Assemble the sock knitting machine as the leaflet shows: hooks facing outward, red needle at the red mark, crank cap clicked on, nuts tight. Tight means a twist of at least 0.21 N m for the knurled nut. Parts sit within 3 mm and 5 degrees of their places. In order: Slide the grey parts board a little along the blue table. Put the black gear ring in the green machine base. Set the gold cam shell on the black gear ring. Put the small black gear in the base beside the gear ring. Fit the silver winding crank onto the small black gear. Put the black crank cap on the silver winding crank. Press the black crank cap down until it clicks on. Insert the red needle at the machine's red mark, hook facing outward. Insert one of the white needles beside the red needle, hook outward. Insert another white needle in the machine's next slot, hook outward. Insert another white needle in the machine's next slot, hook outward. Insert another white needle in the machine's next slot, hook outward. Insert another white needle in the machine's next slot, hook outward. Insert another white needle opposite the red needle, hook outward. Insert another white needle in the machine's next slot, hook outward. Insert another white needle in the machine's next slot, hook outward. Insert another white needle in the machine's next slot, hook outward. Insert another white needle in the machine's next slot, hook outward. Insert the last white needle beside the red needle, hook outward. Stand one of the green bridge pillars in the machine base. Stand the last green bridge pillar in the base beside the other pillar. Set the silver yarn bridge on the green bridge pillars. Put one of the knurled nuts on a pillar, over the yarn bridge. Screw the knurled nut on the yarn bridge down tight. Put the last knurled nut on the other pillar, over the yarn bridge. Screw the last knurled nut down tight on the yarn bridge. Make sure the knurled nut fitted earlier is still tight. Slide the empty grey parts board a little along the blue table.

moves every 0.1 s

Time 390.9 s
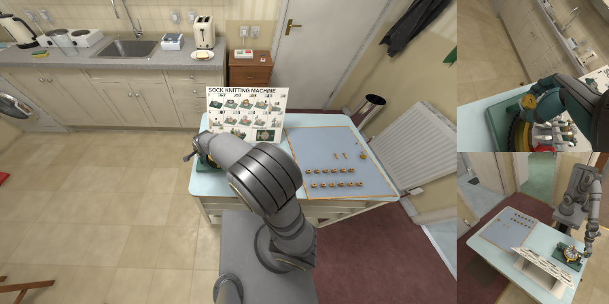C554 R467644354501600499451501587030t512518604i520561605m505560605e515551278

R501496502500462501500
R500496502500473502500
hold
hold
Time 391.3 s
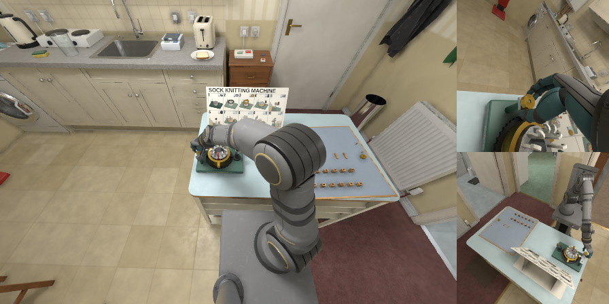C554 R467643354501600500425501566031t512518604i520561605m505561605e525551286

hold
Rt501500500
Ri500499500
Rt501506500i500493500m500494500
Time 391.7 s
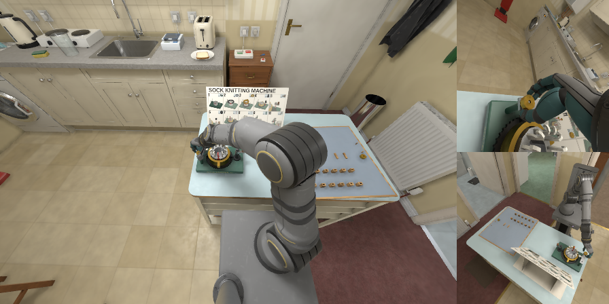C554 R467643354500600500424500565030t513518604i520560605m505560605e525551287

Rt500508500i500492500m500492500
Rt501509498i499496499m500497499
Rt502517494i498492497m499493497
Rt503528488i498487495m499488494
Ri498485495
R501499500500505500500t503528488i498483494m500486494
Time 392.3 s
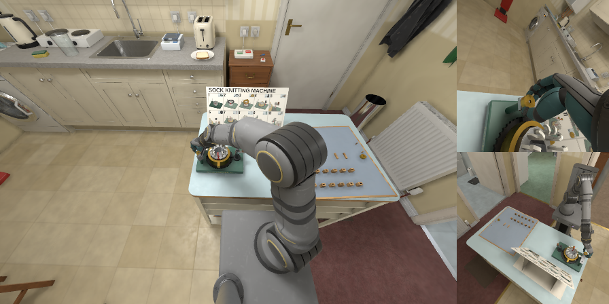C554 R467644354500600500424500565020t512524604i521557605m505556604e525551287

R501499500500512500500t503521493i498487496m500490496
R501500500500522500500t503519494i498488497m500490497
R501500500500530500500
R501500500500536500500t504521492
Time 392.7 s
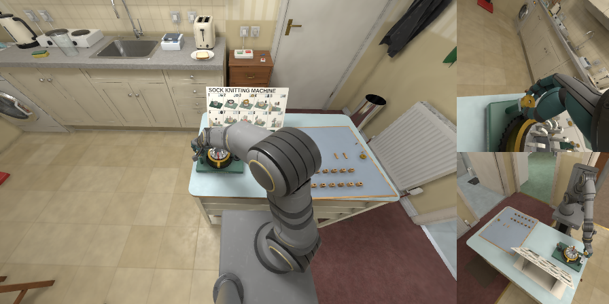C554 R467644354500600499438501579020t511524604i521557605m505557605e520551282

R501500500501539500500t505524491i497486496m499488495e454511460
R501499501501540499500t506527489i497485495m499486494
R501499501501541499500t507528488i497484495m499485494
R501498501501541499500
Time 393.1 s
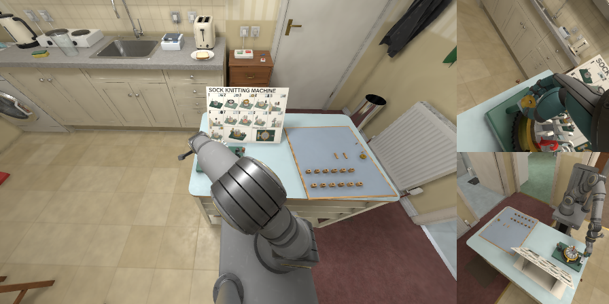C554 R467644354500600499477501597019t510524604i521556605m505556605e506555270

R501498501501541500500
R501499501501541500500
R501499501501540500500
R501499501501540499500t510529487m501487494
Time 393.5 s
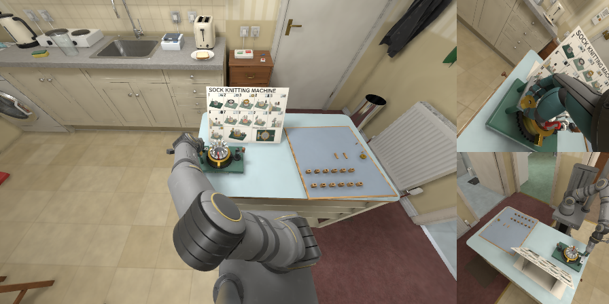C554 R467643354500600499522501598018t508524603i522555605m504555605e493565261

R501499501501540499500
R501499501500533499500
R500499501500521500500t514529487
hold
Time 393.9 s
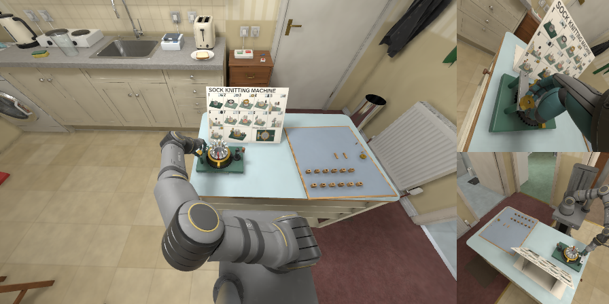C554 R467643354501600500557500582017t506525603i522555605m506555604e485575262

R500499501
Rt517528487i496485494
hold
Rt513521492i497489496m499491496
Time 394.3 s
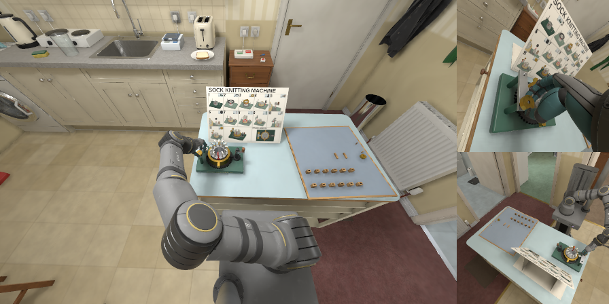C554 R467643354501600500559499581017t506525603i521555605m506555604e485575262

Rt504506499i499497499m500497499
Rt500499500i501500500m500501500
Rt500499500i500501500m500502500
Rt501499500i500502500m500502500
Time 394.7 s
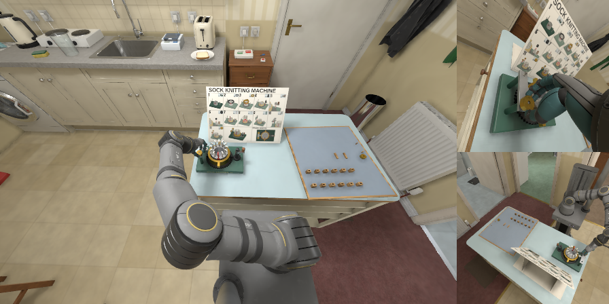C554 R467643354500600500559500581022t504523603i522557605m506557605e485575262

Rt501498500i500502500m500502500
Rt503494500i500505500m500505500
Rt506494501i499503500m500505500
R501500500t506496501m500503500
Rt504499501i499500500m500500501
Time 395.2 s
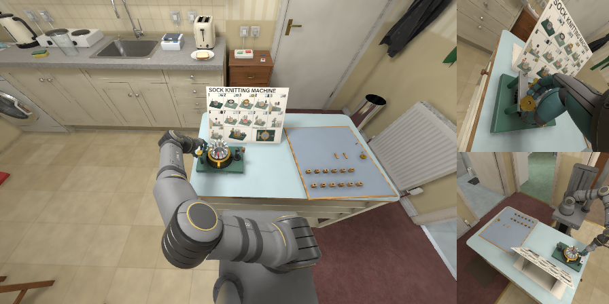C554 R467643354500600500559500581032t510517604i521561605m506562605e485575262

Rt502501500i499500500
Rt502501500
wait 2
R501500501500492500500
R501500501500482500500
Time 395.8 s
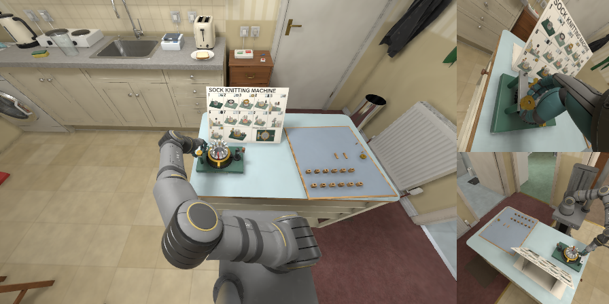C554 R467643354500600500558500582031t513517604i520561605m506561606e485575262

R501499500500467500500
R502499500500455500500
R502500500500446501500
R502501500500443501500
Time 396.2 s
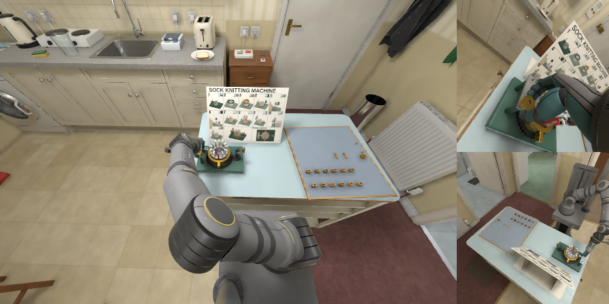C554 R467643354501600499518501598031t513517604i520561605m506561606e493564262

R501500500500445501500
R501499500500449501500e558467543
R500498500500453501500
R501498501500456501500e550486541
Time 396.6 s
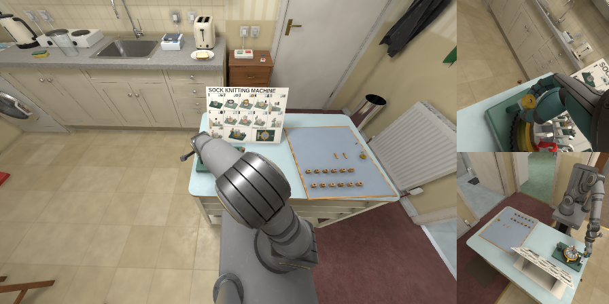C554 R467644354501600499459501591030t513517604i520561605m505560605e511552275

R501497501501458501500
R500496502501465501500
R500496501500477501500m500502500
Rm500501500
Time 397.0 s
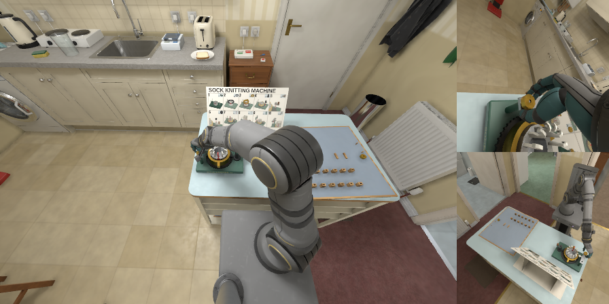C554 R467643354501600501427500568031t513517604i520561605m505561605e523551285

R500499500499496501500
hold
hold
Rm500499500
